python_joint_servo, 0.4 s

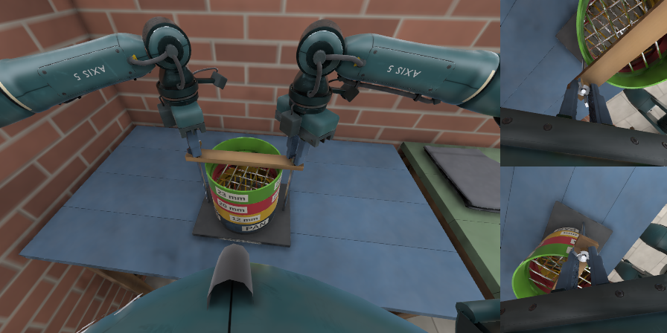R joints 97 38 -85 109 -82 97 -48, 417 -126 239, 0 0 -100, -87 -49 0, 16. L joints 94 29 -83 96 -85 98 0, 461 97 238, 0 0 -100, -93 -38 0, 16. Torso joints 363. Base. Head -4 46. Camera 110 -6 532, 69 -5 -72, -7 -100 0
right.servo_j([1.691, 0.659, -1.490, 1.898, -1.428, 1.685, -0.832])
right.gripper.move(0.016)
left.servo_j([1.647, 0.513, -1.455, 1.682, -1.489, 1.713, -0.007])
left.gripper.move(0.016)
torso.move(0.363)
base.move(0.000, 0.000, 0.000)
head.move(-0.070, 0.801)

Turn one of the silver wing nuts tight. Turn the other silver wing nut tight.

right.gripper.move(0.054)
left.gripper.move(0.054)
head.move(-0.068, 0.801)
